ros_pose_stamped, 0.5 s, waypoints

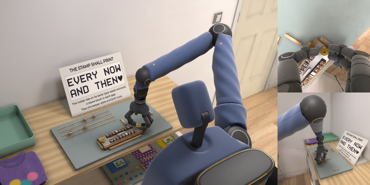R 622 -148 51, 0 0 -100, -82 -57 0, 24, tips 0 -24 158, 15 23 160, -15 23 160. Base. Camera -499 650 1310, 66 -46 -60, -54 -84 6
pose: {position: {x: 0.6221, y: -0.1480, z: 0.0512}, orientation: {x: 0.885, y: -0.466, z: 0.000, w: 0.001}}
gripper: {position: 0.0244}
thumb: {thumb_x: 0.0000, thumb_y: -0.0241, thumb_z: 0.1581}
index: {index_x: 0.0152, index_y: 0.0226, index_z: 0.1597}
middle: {middle_x: -0.0152, middle_y: 0.0231, middle_z: 0.1603}
base: {forward: 0.0000, left: 0.0000, turn_left: 0.000}

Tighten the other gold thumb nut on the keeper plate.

pose: {position: {x: 0.6221, y: -0.1478, z: 0.0505}, orientation: {x: 0.884, y: -0.468, z: -0.002, w: 0.002}}
gripper: {position: 0.0152}
thumb: {thumb_x: 0.0000, thumb_y: -0.0191, thumb_z: 0.1591}
index: {index_x: 0.0152, index_y: 0.0176, index_z: 0.1607}
middle: {middle_x: -0.0152, middle_y: 0.0181, middle_z: 0.1603}
base: {forward: -0.0001, left: 0.0000, turn_left: 0.000}
